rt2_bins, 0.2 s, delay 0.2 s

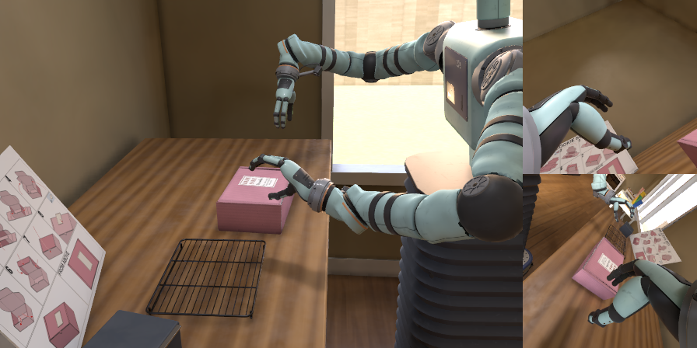R 482 -234 981, 2 0 -100, 27 96 0, 60, tips 13 3 104, 18 76 105, 3 75 105. L 506 192 977, 80 -45 -40, -44 3 -90, 60, tips 12 -3 104, 18 -75 105, 3 -75 105. Base. Camera 415 1172 1378, 9 -93 -37, -100 -9 -3

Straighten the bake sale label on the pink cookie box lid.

0 128 125 128 128 128 128 65 128 128 128 128 128 128 128 128 128 128 128 128 128 128 128 67 128 128 128 128 128 128 128 128 128 128 128 128
